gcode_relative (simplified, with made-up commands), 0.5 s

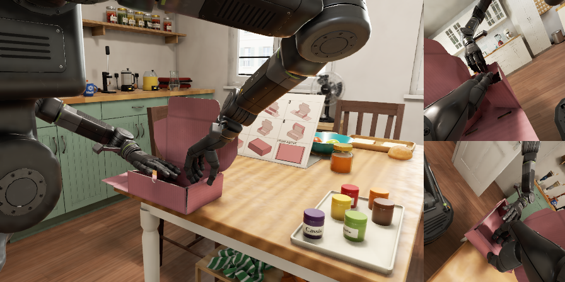R 410 -88 75, 14 0 -99, -17 99 -2, 30, tips 15 33 123, 21 80 125, 4 76 125, -13 74 121, -27 76 109. L 401 109 0, -12 -47 -88, -4 88 -47, 26, tips 51 -105 75, 27 -143 96, 5 -150 106, -18 -145 98, -40 -123 85. Base. Camera -186 -553 353, 78 58 -22, 60 -80 1

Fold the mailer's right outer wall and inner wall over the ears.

T1 G91 G1 X4.2 Y-9.8 Z13.8 A-0.1 B3.8 C2.3 S35.6
T1 M100 (thumb) 0.1 -0.6 1.2
T1 M100 (index) 0.0 -3.3 0.2
T1 M100 (middle) 0.0 -5.2 0.5
T1 M100 (ring) 0.0 -3.0 0.7
T1 M100 (little) 0.1 -4.1 0.0
T2 G91 G1 X0.0 Y0.1 Z0.0 A0.0 B0.0 C0.0 S27.5
T2 M100 (thumb) 2.7 1.4 0.3
